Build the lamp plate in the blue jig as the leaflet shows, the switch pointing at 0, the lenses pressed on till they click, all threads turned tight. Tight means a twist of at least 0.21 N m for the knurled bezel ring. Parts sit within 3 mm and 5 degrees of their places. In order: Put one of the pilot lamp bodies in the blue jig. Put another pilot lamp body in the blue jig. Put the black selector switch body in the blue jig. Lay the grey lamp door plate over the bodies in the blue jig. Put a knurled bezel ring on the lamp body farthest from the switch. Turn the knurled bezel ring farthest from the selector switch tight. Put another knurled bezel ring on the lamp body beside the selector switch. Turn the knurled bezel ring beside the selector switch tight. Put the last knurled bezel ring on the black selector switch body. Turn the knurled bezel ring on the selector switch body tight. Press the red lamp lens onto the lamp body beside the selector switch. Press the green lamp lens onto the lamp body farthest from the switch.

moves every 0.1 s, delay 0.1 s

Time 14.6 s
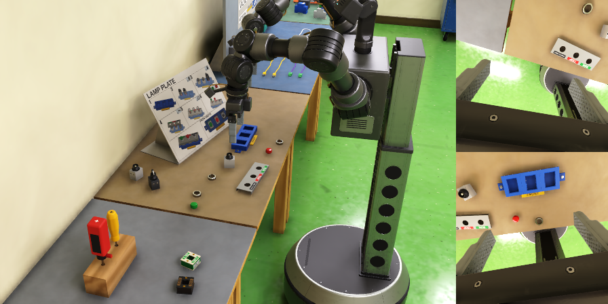C532 R526724751500600500521500598110e580632789 L510719637500600500521500598110e569642615

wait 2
L501500499501500500500
L503500497502500500500
L505500494503499500500
L507501492504499500500e510503490
L508502491505499499500e512504488
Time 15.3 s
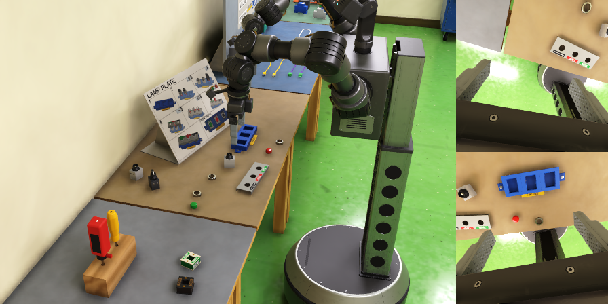C532 R526725751500600500521500598110e580632789 L512719635500600504520496598110e572643612

L510503490507499499500e514506485
L512504489509498499500e516510481
L514506489510499499500e519512479
L515508489511500499500e520515477
L516509491513500499500e520518475
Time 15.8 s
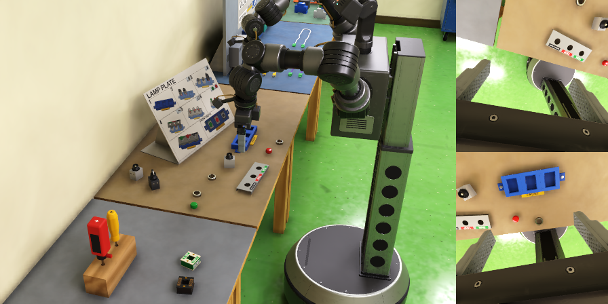C532 R526725751500600500521500598110e580632789 L518722630501598520519480596110e580648602

L517511494515500500500e521522474
L517513497516502500500e521526474
L517515501517503500500e518531474
L517516505519504499500e516534474
L516517510521506500500e514537476
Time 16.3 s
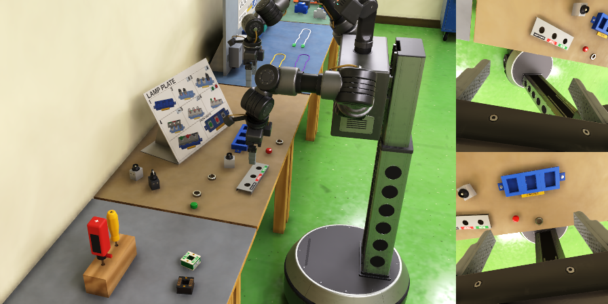C532 R526724751500600500521500598110e580632789 L526729629502588548522453585110e591663589

L515518515522508501500e511541478
L514517521523509501500
L512515526522510502500
L509513529522512503500
L505511530521512505500e491547490
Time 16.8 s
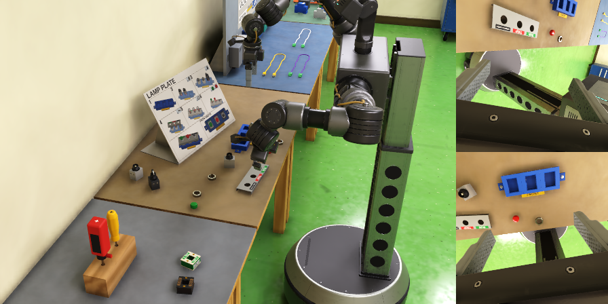C532 R526724751500600500521500598110e580632789 L533737640510563577537426556110e594685579

L499510530518512507500e486546492
L493508529515510510500e483541498
L487508527512509512500e480535500
L480506526508507514500e476529504
L475507525504506515500
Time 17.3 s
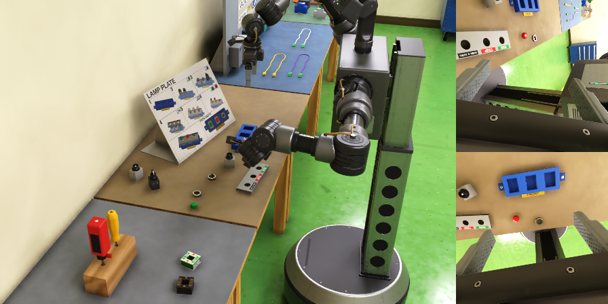C532 R526725751500600500521500598110e580632789 L528742654515545588558424529110e584705578

L471504525502505517500
L469503525501505517500e470515511
L468500526499505518500e468508512
L469496526497505519500e469500513
L470494527496506519500e468496515
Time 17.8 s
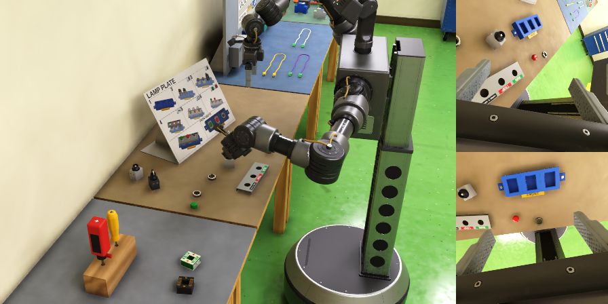C532 R526724751500600500521500598110e580631789 L512742667509549587581446522110e568711584

L471492526495506518500e469490516
L471489525493506519500e470486518
L472487523492506519500e472481518
L475487521491506517500e474477519
L479489518489505514500e477473519
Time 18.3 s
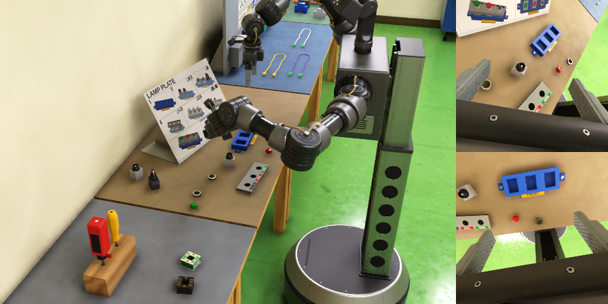C532 R526724751500600500521500598110e581632789 L498737679502561579596477516110e553704593

L483492516487505511500e478470521
L488496512485504508500e481465523
L492501506483502503500e484464523
L497506500481499499500e487462524
L501509493480496496500e490463524
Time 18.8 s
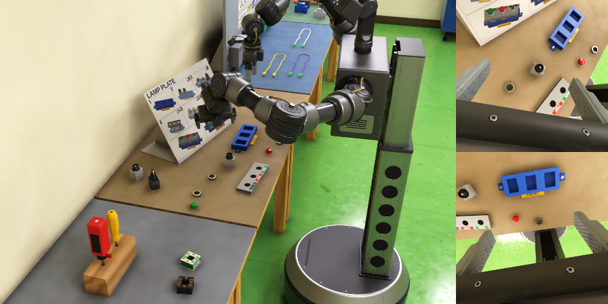C532 R526725751500600500521500598110e580632789 L492736684499580559598491515110e543686604

L503508487480494495500e493466522
L504506482480493495500e496468521
L504504478481492496500e498469520
L503502476482492497500e501470519
L502498476483491497500e502472518
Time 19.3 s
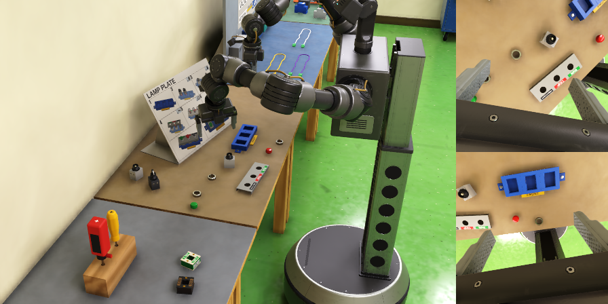C532 R526724751500600500521500598110e580632789 L493739674501595530595490530110e542670614

L502496476485491498500e503475516
L502494477487492499500e505477514
L502494478488493500500e505480512
L501493480489493500500e505483511
L501493483491494500500e504485509
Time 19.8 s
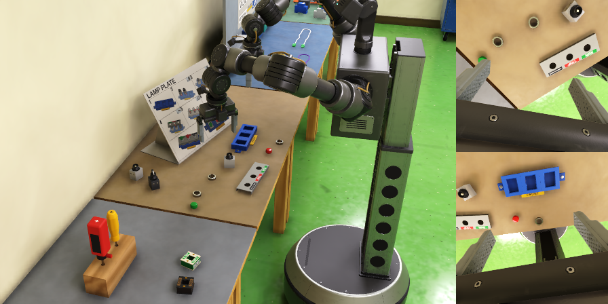C532 R526724751500600500521500598110e580632789 L494737663500600507589496545110e544659620

L501494487494495500500e504489507
L501495491495496500500e503492505
L501497494e502495503
hold
L500500499
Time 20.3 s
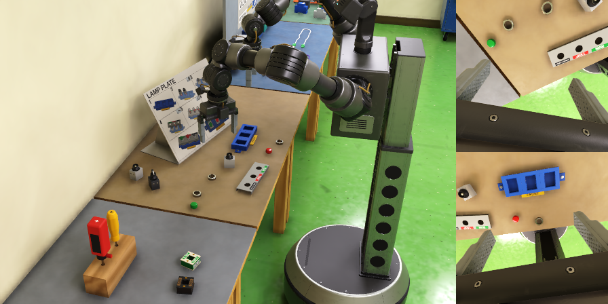C532 R526724751500600500521500598110e580632789 L495735658500600500586500550110e545655623

hold
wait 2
B502500498
B512500486
B527499468
R496502504 L496502504 B540498452
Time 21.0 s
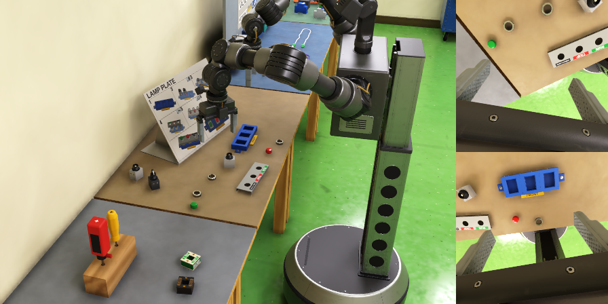C532 R525724754499600500523500597110e578632792 L491734662500600501588500548110e535656628

L493503506 B546498445
L496501505 B545498448
B535499459
L505497497500500501500 B518499478
hold
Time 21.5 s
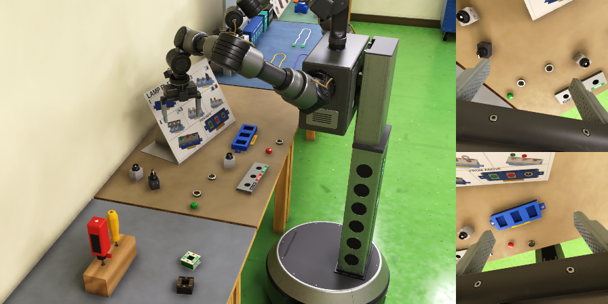C532 R507725782501600499540500592110e570632807 L459735697501600500595499532110e502655652

R508496493 L508497493
hold
hold
R495503504
hold
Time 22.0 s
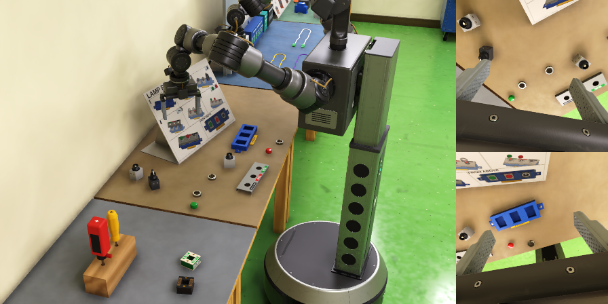C532 R509724781500600500540500592110e570632806 L460735696500600500595500532110e502656651

hold
hold
hold
hold
L491508499500497500460
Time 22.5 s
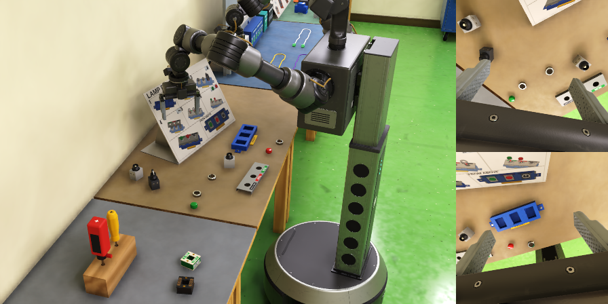C532 R509724780500600500540500592110e570632806 L460735696500600500595500532110e502655651

L482516495500492500460
L471527491500487500460
L462534489500484500463
L456540487500482500500
L453541487500481500500
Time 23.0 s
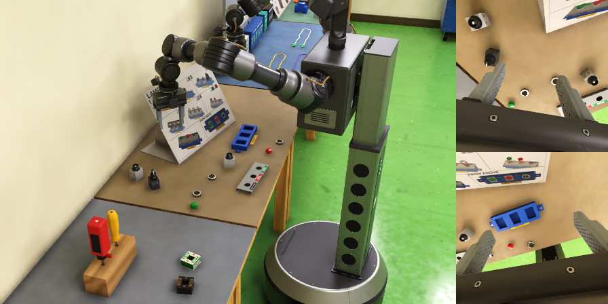C532 R509724781500600500540500592110e570632806 L447746692500600500587499549059e494665655

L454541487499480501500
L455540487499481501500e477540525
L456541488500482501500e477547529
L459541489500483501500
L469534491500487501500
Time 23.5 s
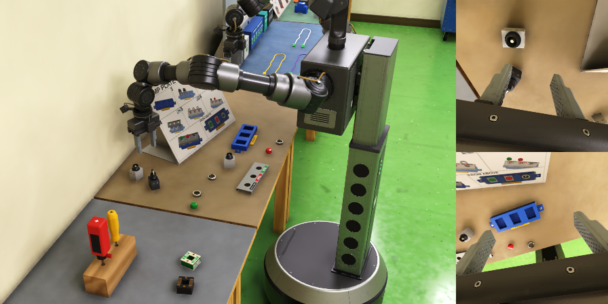C532 R509724781500600500540500592110e570632806 L424767685501600500566499575055e482687670

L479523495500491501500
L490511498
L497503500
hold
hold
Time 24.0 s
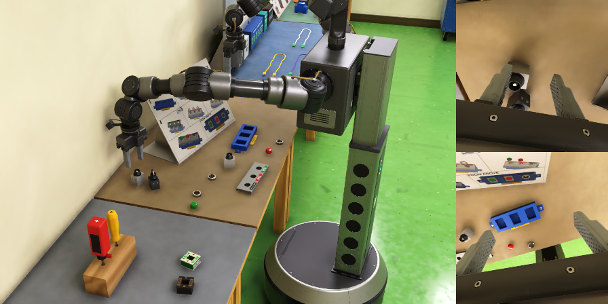C532 R509724781500600500540500592110e570632806 L417776683501600500557499582055e479695677

hold
L501496494499499500500
L504492486
L508493475500498500500
L511498469500498500500
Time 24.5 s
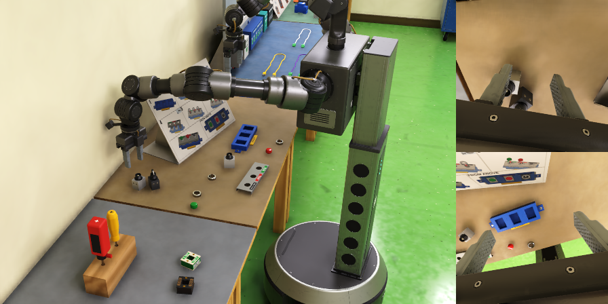C532 R509725781500600500540500592110e570632806 L418774679500600499557500583055e480692672

L509504471500498500500
L506507481
L503505492500499500500
hold
hold
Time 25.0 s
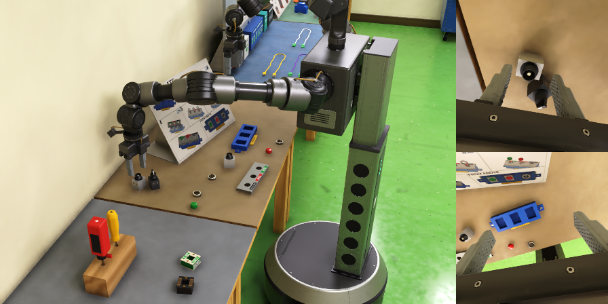C532 R509724781500600500540500592110e570632806 L421776669500600500554500584055e482692662

hold
hold
L501505497
L501510495
L502514495
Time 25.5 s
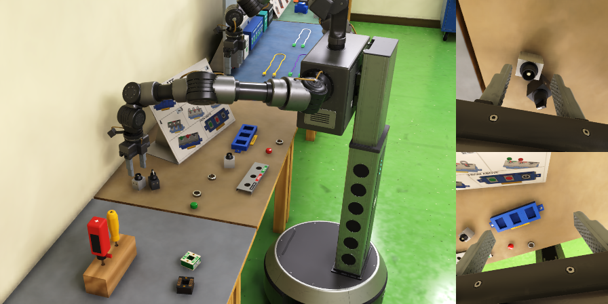C532 R509724781500600500540500592110e570632806 L422777668500600499554500584055e482693662

L501515498
L501515499e499513496
L500514500e498515499
L500513500
L500511500
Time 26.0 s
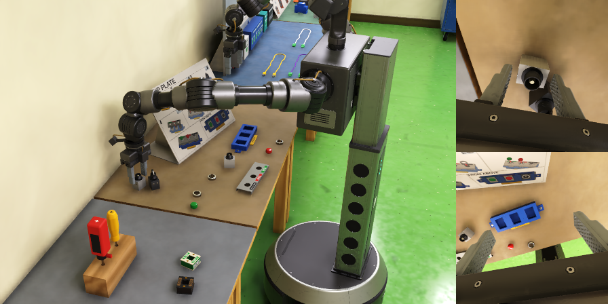C532 R509724781500600500540500592110e570631806 L422785667500600499554500584055e481699661

L500506500
hold
hold
L501500500500500500460
L500500500500500500460
L500500500500500500460
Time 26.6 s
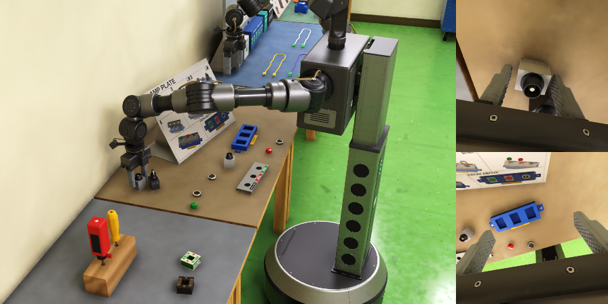C532 R509724781500600500540500592110e570631806 L422787667500600499554500584051e481700661

L500500500500500500460
L501500500500500500490
L500500500500500500490
L500500500500500500490
hold
hold
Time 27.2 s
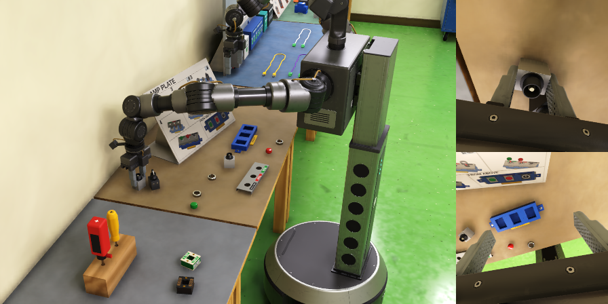C532 R509724781500600500540500592110e570631806 L422787667500600500554500584039e481700661

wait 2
R504500507500504500500 L501488501
R508500515500509500500 L503475502500501500500
R514499524500509500500 L509459508500503500500
R517499529500506500500e511497529 L517452515500506500500
R516499526500505500500e509499529 L529454524500510500500
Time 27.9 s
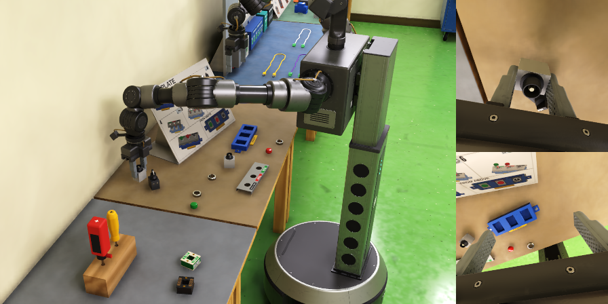C532 R513724789500600500550500587110e573630814 L425773670500600500558500582039e484691657

R512500519500504500500e506501523 L538464531500514500500e515469478
R506500509 L543476537500517499500e515472483
R502500503500501500500 L547487539501518499500e511478489
L549495540501518498500
L550498542500518499500
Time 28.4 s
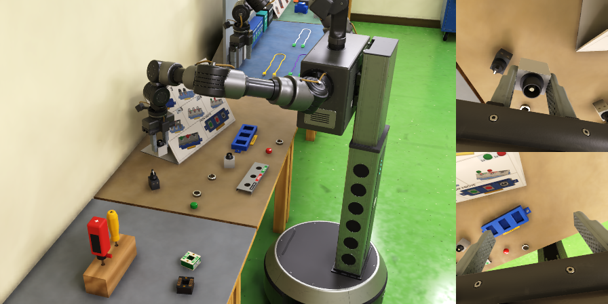C532 R516724794500600500553500585110e575630821 L446761689499600500578501562039e490678649

L551500542500518499500
L550500542500518499500e499492510
L550501542501518498500e497491517
L550501542500518499500
L550501543500518499500
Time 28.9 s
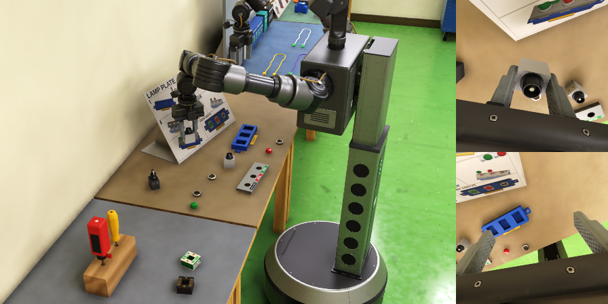C532 R516724794500600500553500585110e575630821 L471761710499600500594501535039e489674655

L550500542500518499500
L550501543501519498500e495491539
L550501542501519499500
L550501543500518499500
L550503542500518499500
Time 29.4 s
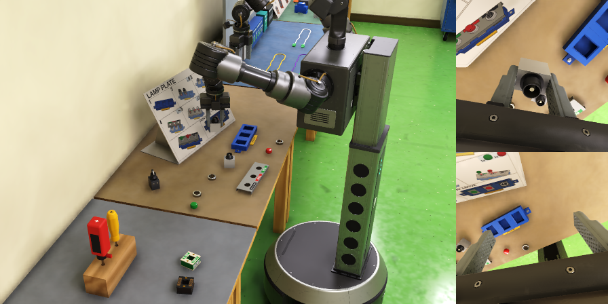C532 R516724794500600500553500585110e575630821 L495761732499600500600501503039e487670675

L550509542500518499500e501497559
L548515540500518499500e503502562
L543525536500516499500e503513561
L534534529500512499500e501524554
L521535517501507499500
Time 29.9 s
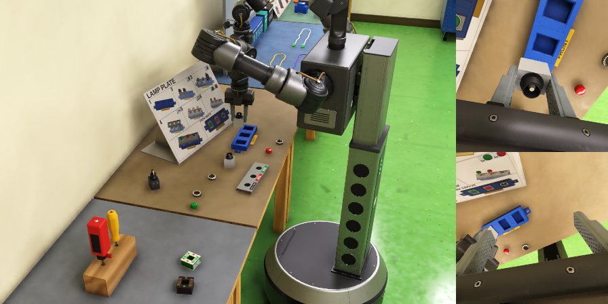C532 R517724794500600500553500585110e575630821 L517771751500600499597500475039e487674706

L510528508501504500500
L503517501
R500500499 L501506500
hold
hold
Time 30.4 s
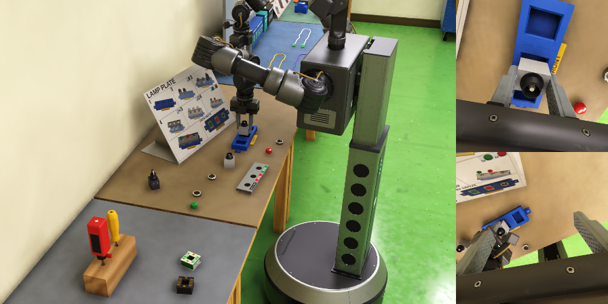C532 R516724794500600500553500585110e575630821 L520779753500600500596500472039e486681711

hold
L500501501
L500502502
L501504501
L501506500
